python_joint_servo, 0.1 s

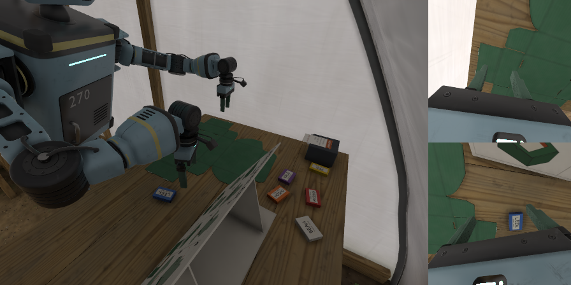R joints 87 29 -76 95 -109 94 -117, 495 -129 95, 0 0 -100, 0 -100 0, 110. L joints 81 45 -56 81 68 -100 10, 557 350 126, -1 0 -100, -30 -95 0, 50. Torso joints 462. Base. Camera 654 -601 544, -13 82 -56, 99 17 1
right.servo_j([1.527, 0.507, -1.334, 1.652, -1.901, 1.640, -2.047])
right.gripper.move(0.110)
left.servo_j([1.419, 0.779, -0.970, 1.405, 1.187, -1.744, 0.182])
left.gripper.move(0.050)
torso.move(0.462)
base.move(0.000, 0.000, 0.000)

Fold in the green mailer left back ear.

right.servo_j([1.527, 0.508, -1.333, 1.655, -1.901, 1.641, -2.046])
left.servo_j([1.415, 0.730, -0.993, 1.256, 1.143, -1.669, 0.046])
